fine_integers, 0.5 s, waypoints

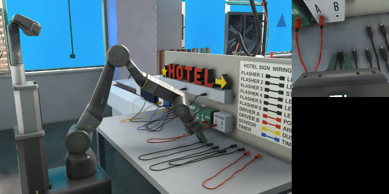R 616 -225 876, 57 -1 -82, -2 -100 0, 21. Base. Camera -210 -1261 1383, 44 87 -21, 89 -45 -2
61629,-22462,87633,29911,-227,9445,2149,0,0,0

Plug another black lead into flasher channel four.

61648,-22441,87634,29908,-231,9450,49,8,-6,-2
